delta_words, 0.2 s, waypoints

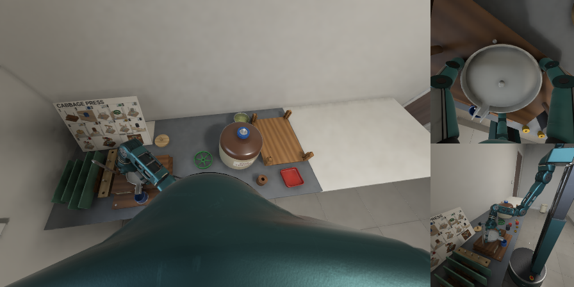R -396 730 253, 1 100 1, 99 -1 16, 147, tips 0 -83 153, 70 40 152, -71 41 152. Base. Camera 803, 0 87 50, 100 0 0

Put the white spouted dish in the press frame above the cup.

R right 0 open 1t500498500i503502500m498501500 B500500500
